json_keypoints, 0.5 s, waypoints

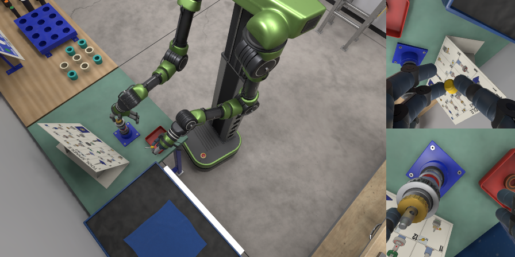R 583 -63 1053, 0 0 -100, -86 50 0, 106, tips 0 -64 144, 12 59 146, -12 59 147. L 525 182 1131, 51 -27 -82, 75 61 26, 12, tips 0 12 146, 12 -24 147, -12 -11 147. Base. Camera 591 596 2257, -23 -33 -92, -86 51 3
{"right": {"points": [582.5, -63.4, 1173.1, 637.6, -94.6, 1053.2, 528.4, -30.9, 1053.0], "thumb": [0.0, -64.5, 144.4], "index": [11.5, 59.1, 146.4], "middle": [-11.5, 58.9, 146.6]}, "left": {"points": [464.3, 215.0, 1228.8, 537.1, 191.9, 1134.8, 512.8, 172.2, 1126.4], "thumb": [0.0, 12.0, 145.8], "index": [11.5, -23.7, 146.6], "middle": [-11.5, -11.1, 147.5]}, "base": [0.0, 0.0, 0.000]}

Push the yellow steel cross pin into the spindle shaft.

{"right": {"points": [584.5, -65.8, 1173.3, 632.1, -94.0, 1053.4, 537.6, -37.5, 1053.1], "thumb": [0.0, -57.0, 146.5], "index": [11.5, 58.3, 146.6], "middle": [-11.5, 59.3, 146.6]}, "left": {"points": [464.2, 215.8, 1228.7, 532.4, 189.0, 1133.1, 517.4, 176.8, 1127.9], "thumb": [0.0, 4.4, 142.9], "index": [11.5, -24.4, 147.1], "middle": [-11.5, 0.5, 143.1]}, "base": [-0.4, -0.1, 0.001]}
